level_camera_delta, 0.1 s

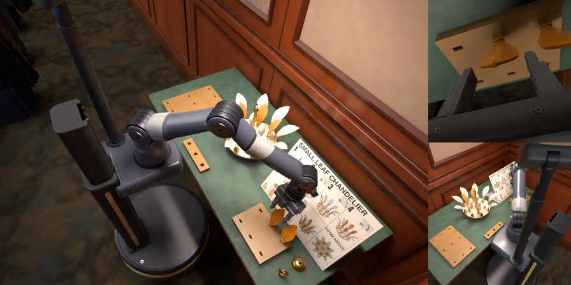R 259 997 456, -25 96 -13, 46 0 -89, 61. Base. Camera 1096, 1 78 63, 100 -1 0

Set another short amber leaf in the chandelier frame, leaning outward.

R496526497501499499500 B500500500
